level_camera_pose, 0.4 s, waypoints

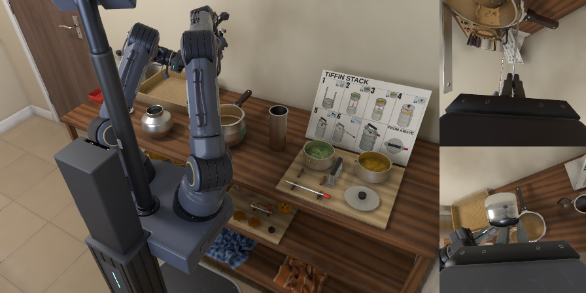R -50 620 1333, 18 85 49, 74 22 -64, 15. L -127 701 1392, 93 31 -19, 19 0 98, 3. Base. Camera 1012, -4 63 77, 100 7 0
R488655583518585549574522436015 L468675598593531481519500598003 B500500500

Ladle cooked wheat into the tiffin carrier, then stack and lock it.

R505654581519586547574519435000 L468675598593531481520501598001
